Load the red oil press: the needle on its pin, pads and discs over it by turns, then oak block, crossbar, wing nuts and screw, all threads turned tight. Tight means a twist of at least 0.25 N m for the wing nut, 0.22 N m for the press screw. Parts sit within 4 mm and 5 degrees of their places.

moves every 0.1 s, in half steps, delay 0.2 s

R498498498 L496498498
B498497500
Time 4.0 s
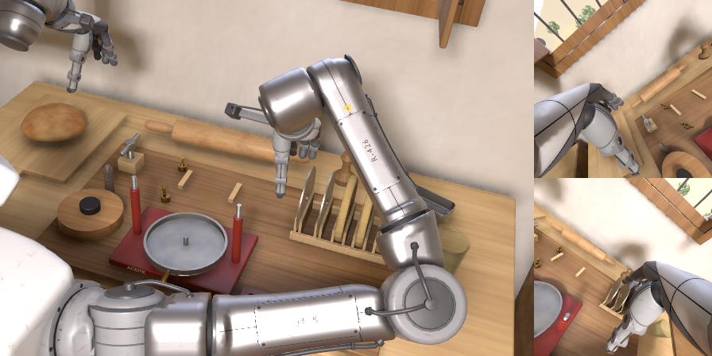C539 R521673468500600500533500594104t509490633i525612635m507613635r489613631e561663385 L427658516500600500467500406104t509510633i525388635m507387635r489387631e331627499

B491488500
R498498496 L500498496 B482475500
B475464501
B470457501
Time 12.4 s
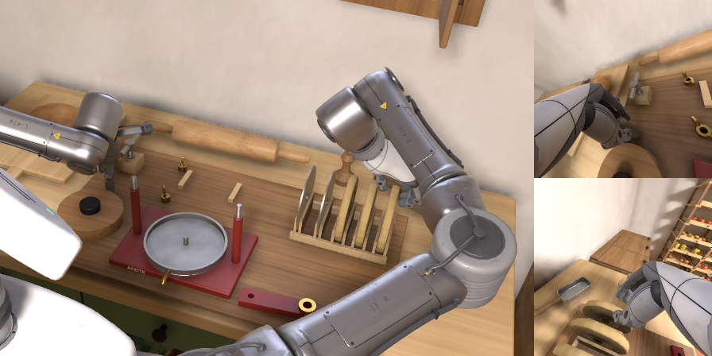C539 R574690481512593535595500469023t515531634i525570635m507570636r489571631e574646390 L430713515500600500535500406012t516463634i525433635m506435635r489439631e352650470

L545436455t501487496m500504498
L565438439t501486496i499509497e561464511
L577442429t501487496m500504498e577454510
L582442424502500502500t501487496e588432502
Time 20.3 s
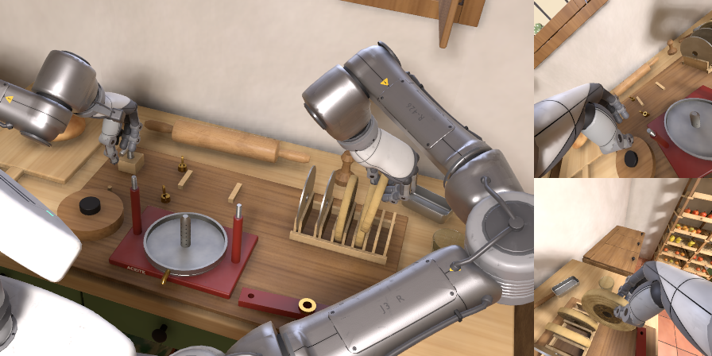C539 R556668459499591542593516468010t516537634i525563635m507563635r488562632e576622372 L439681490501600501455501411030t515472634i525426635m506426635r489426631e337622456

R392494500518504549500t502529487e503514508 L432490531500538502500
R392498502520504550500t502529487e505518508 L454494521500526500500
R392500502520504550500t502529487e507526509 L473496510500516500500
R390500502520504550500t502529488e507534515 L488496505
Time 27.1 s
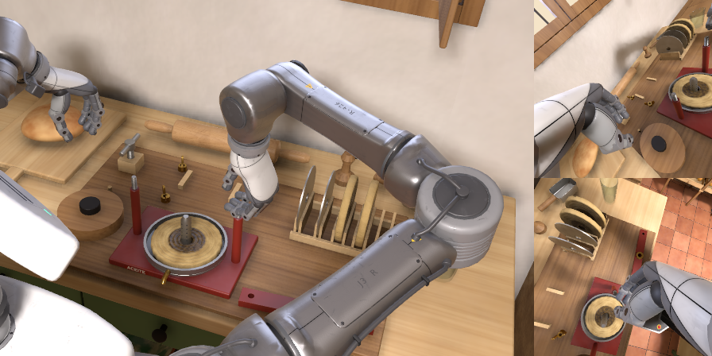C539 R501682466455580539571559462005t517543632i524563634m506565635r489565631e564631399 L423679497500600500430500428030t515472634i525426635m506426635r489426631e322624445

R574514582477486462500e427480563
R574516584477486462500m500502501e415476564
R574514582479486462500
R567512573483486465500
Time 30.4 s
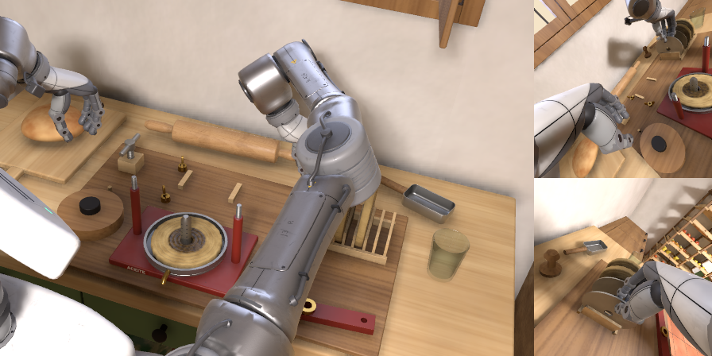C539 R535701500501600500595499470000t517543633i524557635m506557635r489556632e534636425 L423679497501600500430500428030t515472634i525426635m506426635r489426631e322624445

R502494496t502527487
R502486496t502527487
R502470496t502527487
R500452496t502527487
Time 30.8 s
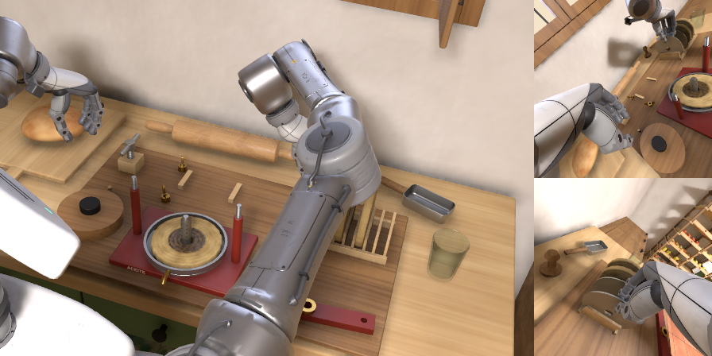C539 R536700500501600500595499470000t517543633i523557635m506557635r489556632e534635425 L423679498500600500430500428030t515472634i525426635m506426635r489426631e322624445

R498438494t502527487
R499428492502502502500t502527488m500493497
R491434487505504508500t502527488
R480448478511504515500t501527487
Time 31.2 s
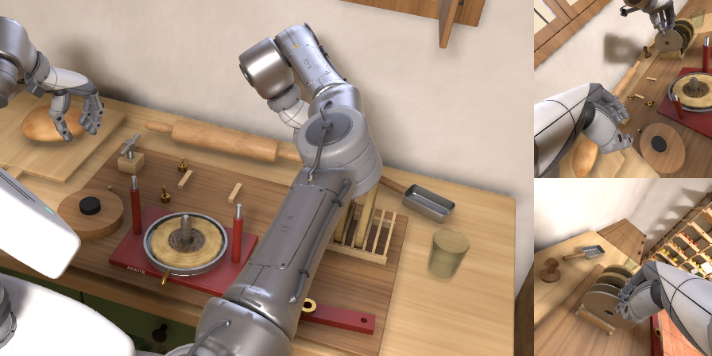C539 R535688499501600500595499470000t517543633i523557635m506557635r489556631e533629423 L423679497501600500430500428030t515472634i525426635m506426635r489426631e322624445

R466466465518506525500t501527488i499483493e541470467
R455480455524510534500t501527488e560476452
R448486448527512540500t501527488i497484493e570492449
R442490446529512542500t501528487i495487494e576506443
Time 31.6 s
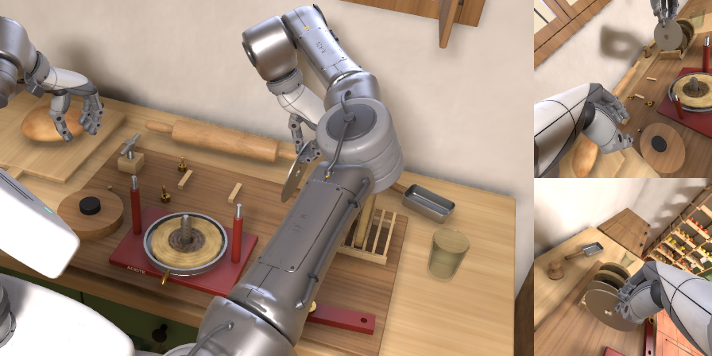C539 R527681494484598513592519466000t517543634i527556635m506556635r489555631e543623415 L423679498501600500430500428030t515472634i525426635m506426635r489426631e322624445

R440494443529512544500t501528487e575514441
R440496443527512544500t501528487i496485493r500497498e573526441
R440496445527512544500t501528487e568536443
R440496445529512544500t501528487
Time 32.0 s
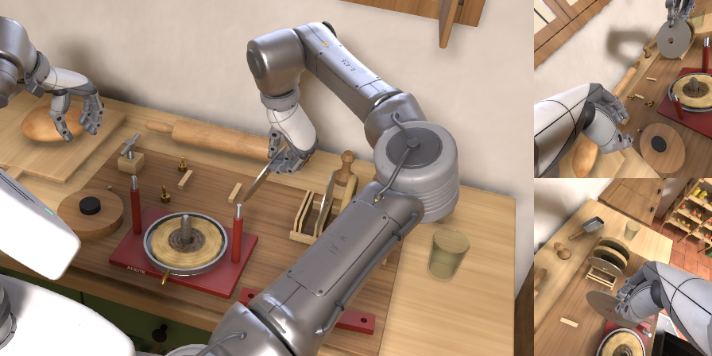C539 R513679484459584536578553467000t517543634i526557635m506556635r489554630e559624401 L423679497501600500430500428030t515472634i525426635m506426635r489426631e322624445

R440496445529510544500t501528487i497484493r500499500
R438496445529510544500t501528486i498483492
R436498445529510544500t501528486
R436500445529510544500t501528487i497484493r500498499
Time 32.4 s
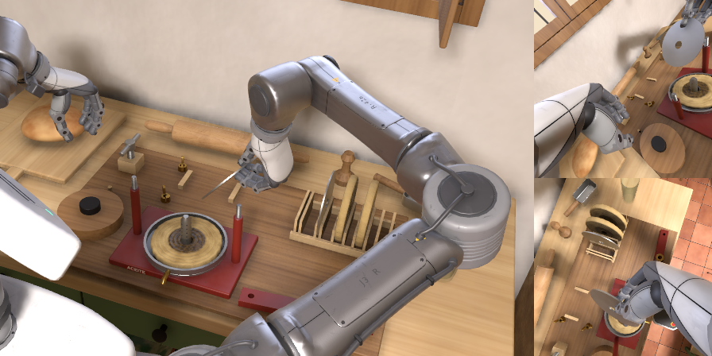C539 R499678474441557557555580476000t517543634i525557635m506556635r489554630e571631389 L423679497501600500430500428030t515472634i525426635m506426635r489426631e322624445

R443510452529510542500t501530486i494490495r500495498
R451524458527510538500t501530486
R464546469523508536500t501530486i495488494r500497498
R479566480520506532500t501529486i496485493
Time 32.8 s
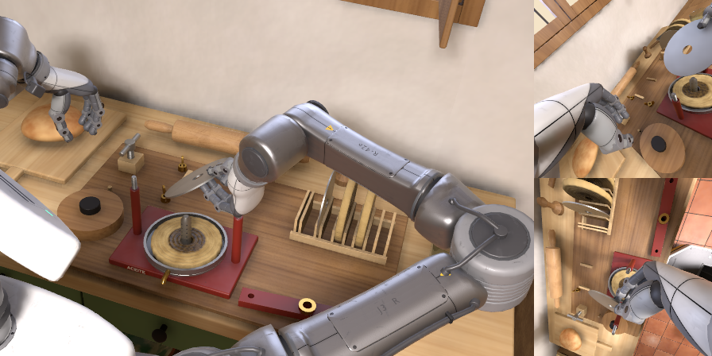C539 R487679465435525571527596491000t517542634i526557635m506556635r488554630e578638380 L423679497501600500430500428030t515472634i525426635m506426635r489426631e322624445

R491576489516506525500t501529486r500498499e517562489
R497576492514504521500t501529486r500499499e513566493
R496560494511502517500t501529486i494486494e511564493
R496540494507502513500t501529486r501497499e506546494
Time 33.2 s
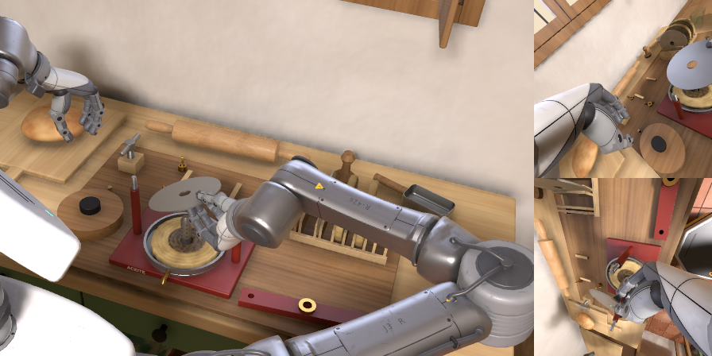C539 R484694463435503576508600503000t517542634i528556635m506557635r488555630e582651377 L423679498500600500430500428030t515472634i525426635m506426635r489426631e322624445

R498520496t501529487r501498499
R498504496t501528487i497484493
R498500496502500500500t501528487
R498498498t501528487
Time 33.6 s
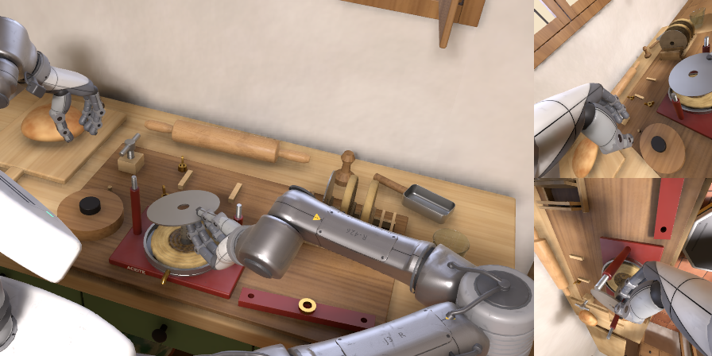C539 R484699462436497577503600506000t517543634i525557635m506557635r489555630e582656376 L423679497500600500430500428030t515472634i525426635m506426635r489426631e322625445

Rt501528486
R500500498502500502500t501529486
R500504498t501529486
R502510498502500502500t501529486
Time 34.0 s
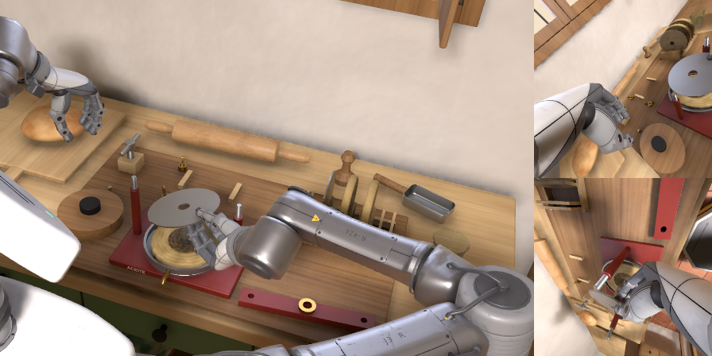C539 R484699462436497577503600507000t517542634i527557635m507557635r489556630e582657376 L423679497500600500430500428030t515472634i525426635m506426635r489426631e322625445

R504516498t501529486r500498499
R504520500t501529486
R502516500t501529486
R500516500496500498500t501529486
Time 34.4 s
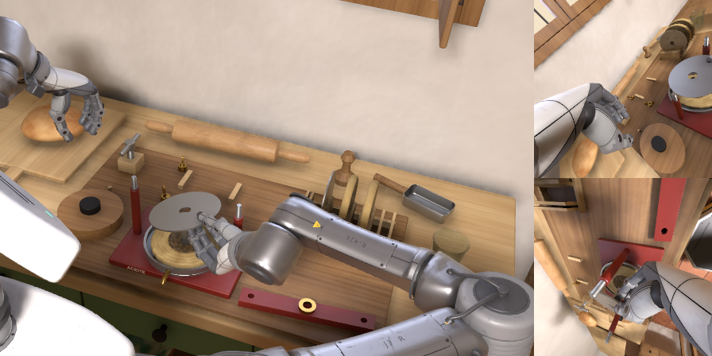C539 R485703463436496577502600507000t517542634i527557635m507557635r489556630e583660376 L423679497500600500430500428030t515472634i525426635m506426635r489426631e322625445

R500516500492500495500t501529486
R498518500492500493500t501529486
R498518498492500493500t501527488
R498514498492500493500t500514495i497493497m500497498r500499500e493494518
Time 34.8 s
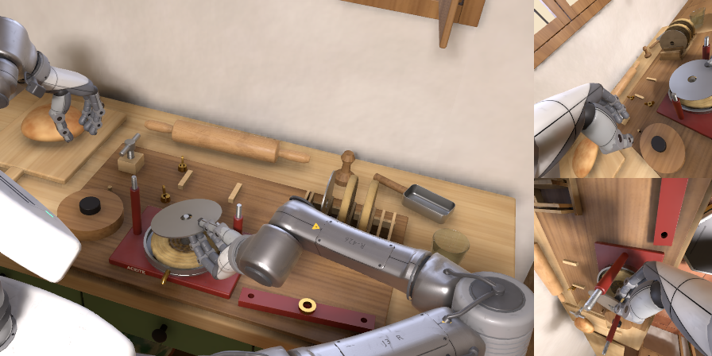C539 R485708463436502577506600502000t517542634i527556635m507557635r489556630e582660378 L423679497500600500430500428030t515472634i525426635m506426635r489426631e322625445

R500510500t500500499i500501500m500499500r500501500e493492514 Le504496504
R498504500498500498500t500500499m500501500e495496510
Rt500500499r500501500
Ri500500499m500501500r500501500
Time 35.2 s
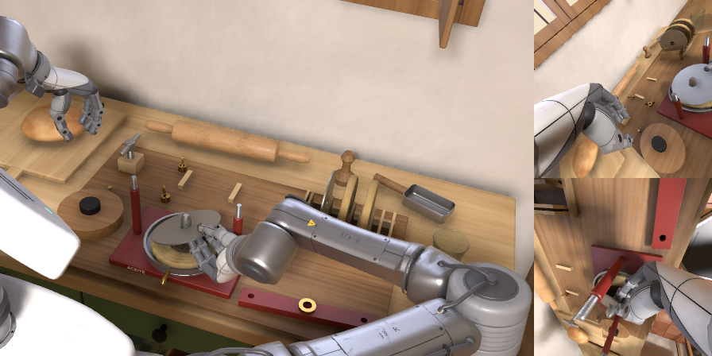C539 R485711463436507577509600498002t517540634i527559635m507558635r489557630e581659380 L423679497500600500430500428030t515472634i525426635m506426635r489426631e322624445

Rt500499500i500501499m500501499r500502500
Rt499495501i500505500m500506500r500506500
R500498496i500506500m500507500r500506501
R503500492t499497500i499505500m500506500r500505501
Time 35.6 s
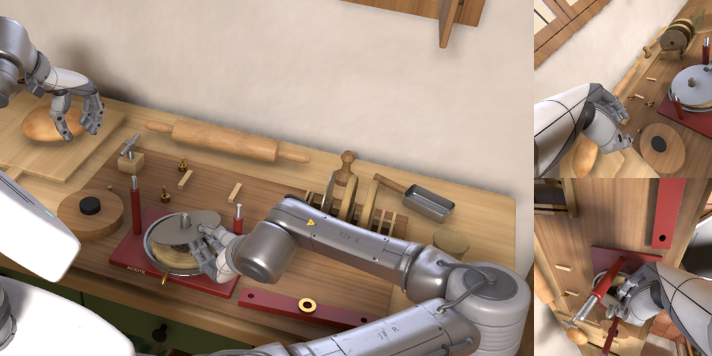C539 R485710463436507577509600498007t517539634i527562635m507562635r489560630e581659380 L423679497500600500430500428030t515472634i525426635m506426635r489426631e322624445

R507502488t500499500i498502500
R513502483i497500500m499501500r499501500
R518504475i497498499m500499500r499501500
R520508471m500497500
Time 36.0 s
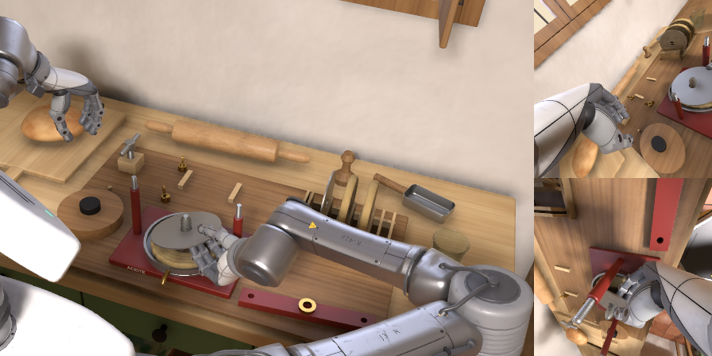C539 R486711461436507577509600498016t516536634i526569636m507568635r489566631e582659378 L423679497500600500430500428030t515472634i525426635m506426635r489426631e322624445

R520508473t499497500i498501499m500501500r500504500
R515494481498500496500t499496500i499503500m500503500r500505500
R509474489497498490500i501503500
R502444494493498481500i502501501e491438511
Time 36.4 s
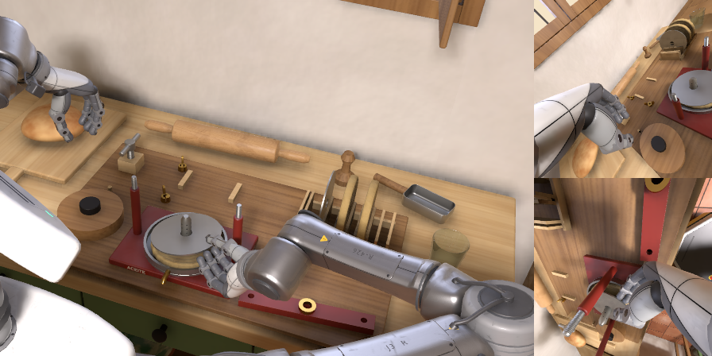C539 R490712456436508577510599498020t516533634i523569635m506569635r488570631e584658371 L423679497500600500430500428030t515472634i525426635m506426635r489426631e322624445

R498416498488498473500t500499500
R498394500484496467500
R500386502483496463500
R513398509483496461500
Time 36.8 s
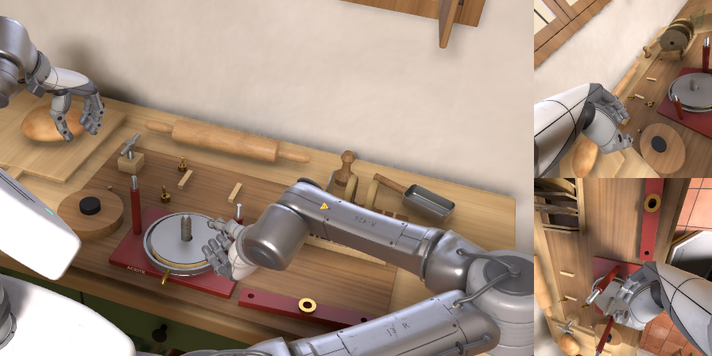C539 R491697456438526574529595490023t515531634i525570636m507570635r488571631e581642374 L423679497500600500430500428030t515472634i525426635m506426635r489426631e322624445

R533420516485496459500
R558452526485496461500
R580480534483496461500e483470513
R595500541483498459500
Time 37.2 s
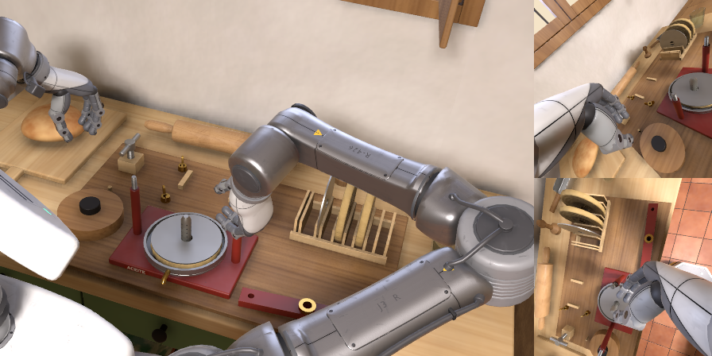C539 R499681459447553567556581480023t515531634i525570636m507570635r488571631e576628379 L423679497500600500430500428030t515472634i525426635m506426635r489426631e322624445

R601510544483498459500
R603514544483498459500
R605514544485498459500
R605514544485498459500
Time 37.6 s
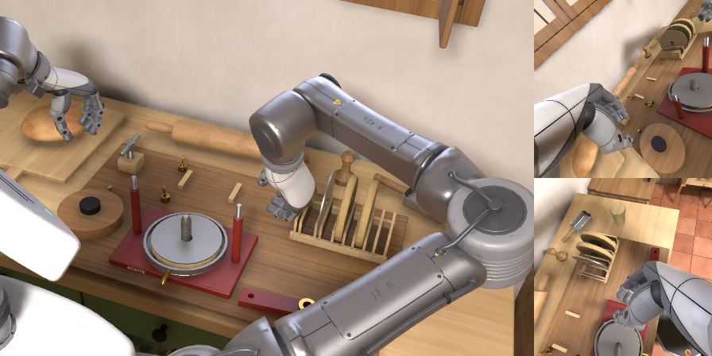C539 R521683468464574557577558473023t515531634i525570636m507570635r488571631e573625382 L423679497500600500430500428030t515472634i525426635m506426635r489426631e322624445

R603516544485498457500
R603516546483498457500
R601516546483498459500e473498542
R593514539487498461500e473498540
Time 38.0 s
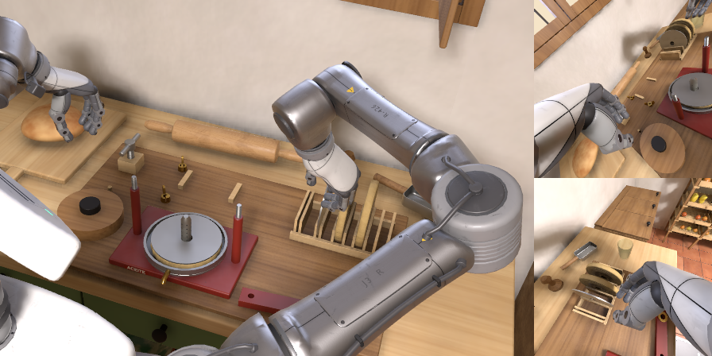C539 R544687477487588545591529470023t515531634i525570636m507570635r488571631e569625389 L423679497500600500430500428030t515472634i525426635m506426635r489426631e322624445

R580512532489498465500
R557508522492498475500
R535506515497500484500
R516502505499500492500
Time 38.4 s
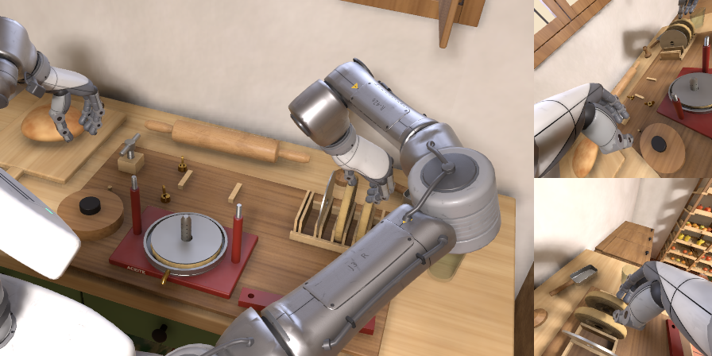C539 R562690484507593536595504470023t515531634i525570636m507570635r488571631e565625395 L423679497500600500430500428030t515472634i525426635m506426635r489426631e322624445

hold
hold
hold
R502506498
R502512498
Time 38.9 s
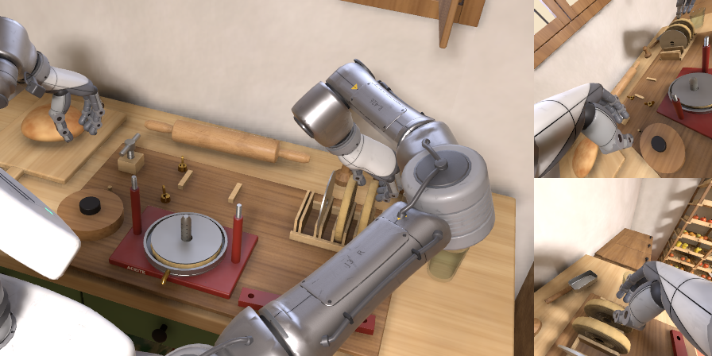C539 R564691485510593536596501470023t515531634i525570636m507570635r488571631e564625396 L423679497500600500430500428030t515472634i525426635m506426635r489426631e322624445

R502522496
R502532494502500498500
R500536496
R500534498500500498500t500501500i500497500m500498500r500498500
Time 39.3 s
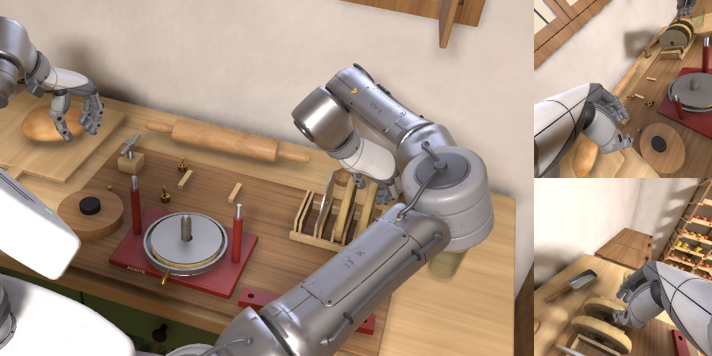C539 R564696485511593536595500470023t515531634i525570636m507570635r488571631e565627397 L423679497500600500430500428030t515472634i525426635m506426635r489426631e322624445

R500526496t501504500i500494500m500495500r500495500
R500516498i500494500m500495500
R498506498t501504500i500494500m500495500r500495500
Rt500501500i500498499m500495500r500495500
